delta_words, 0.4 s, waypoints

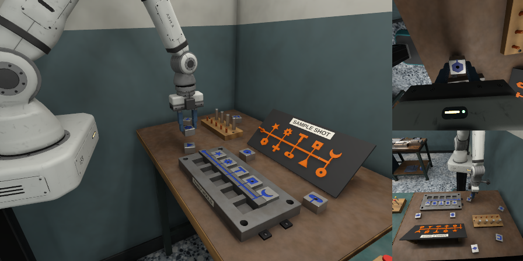R -43 310 757, 0 100 1, 93 0 37, 39. Base. Camera 400, -2 40 92, 100 4 0

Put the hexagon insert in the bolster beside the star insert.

R right 18 up 1 near 70 cw 40 close 39 B500500500
